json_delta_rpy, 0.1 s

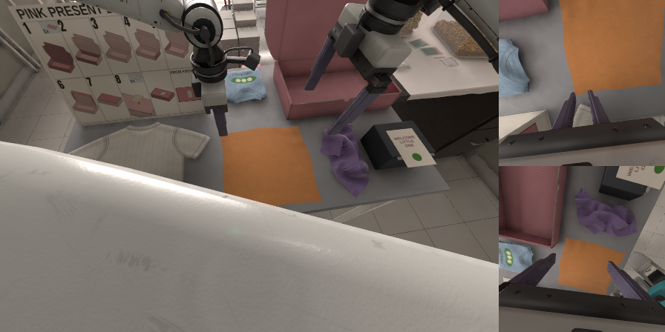R 483 -63 964, -4 15 -99, -88 -47 -4, 128. L 443 180 863, 0 0 -100, -92 -39 0, 30. Base. Head 15 62. Camera 132 17 1266, 45 12 -88, 26 -97 0

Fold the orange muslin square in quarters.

{"right": {"position": {"x": 2.0, "y": -0.4, "z": -4.9}, "rotation": {"roll": -1.8, "pitch": -0.2, "yaw": -1.1}}}
